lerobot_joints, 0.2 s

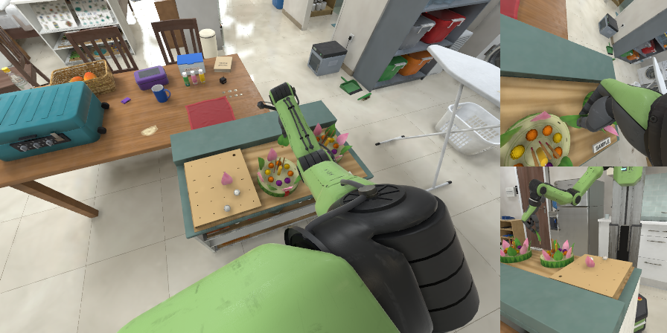R joints 33 27 68 -97 32, 529 -435 221, -39 8 -92, 56 -76 -31, 0, tips 15 38 125, 16 55 126, 6 45 63, -10 43 56. Torso joints 874. Base. Head -28 58. Camera 112 -32 834, 47 -25 -85, -47 -88 0
{"j1.pos": 32.8, "j2.pos": 26.7, "j3.pos": 68.4, "j4.pos": -96.9, "j5.pos": 32.4, "grip.pos": 0, "thumb_x.pos": 14.7, "thumb_y.pos": 38.4, "thumb_z.pos": 124.6, "index_x.pos": 16.0, "index_y.pos": 54.9, "index_z.pos": 126.3, "middle_x.pos": 6.5, "middle_y.pos": 44.9, "middle_z.pos": 63.0, "ring_x.pos": -9.8, "ring_y.pos": 43.2, "ring_z.pos": 55.8, "t1.pos": 873.6, "forward.pos": 0.0, "left.pos": 0.0, "turn_left.pos": 0.0, "pan.pos": -28.1, "tilt.pos": 57.9}

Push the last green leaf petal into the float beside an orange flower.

{"j1.pos": 32.3, "j2.pos": 27.0, "j3.pos": 69.1, "j4.pos": -97.2, "j5.pos": 32.6, "grip.pos": 0, "thumb_x.pos": 16.8, "thumb_y.pos": 51.8, "thumb_z.pos": 120.1, "index_x.pos": 18.4, "index_y.pos": 40.1, "index_z.pos": 121.0, "middle_x.pos": 6.5, "middle_y.pos": 44.9, "middle_z.pos": 63.0, "ring_x.pos": -9.8, "ring_y.pos": 43.3, "ring_z.pos": 55.8, "t1.pos": 873.6, "forward.pos": 0.0, "left.pos": 0.0, "turn_left.pos": 0.0, "pan.pos": -28.1, "tilt.pos": 57.9}
